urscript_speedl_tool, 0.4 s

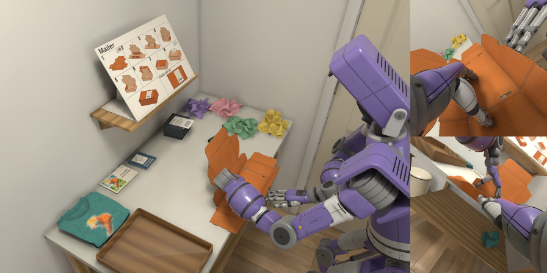R 349 1091 830, -20 98 8, -90 -22 37, 27, tips 55 104 74, 27 143 97, 4 148 108, -17 143 100. L 145 1081 903, 0 100 3, -49 2 -87, 96, tips 15 12 122, 21 -106 124, 2 -112 125, -12 -107 122. Base. Camera 1875, 0 64 77, 100 -1 0

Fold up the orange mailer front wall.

speedl(in_tool([-0.013, 0.090, 0.020, 0.24, 0.00, -0.02]), a=5) # right
rq_move(172) # right
set_thumb([0.000, 0.000, 0.000]) # right
set_index([0.000, 0.000, 0.000]) # right
set_middle([0.000, 0.006, -0.009]) # right
set_ring([0.000, 0.000, 0.000]) # right
speedl(in_tool([0.000, 0.000, 0.000, 0.00, 0.00, 0.00]), a=5) # left
rq_move(14) # left
set_thumb([0.000, 0.000, 0.000]) # left
set_index([0.000, 0.000, 0.000]) # left
set_middle([0.003, 0.011, -0.002]) # left
set_ring([0.000, 0.000, 0.000]) # left
set_base([0.000, 0.000, 0.000])
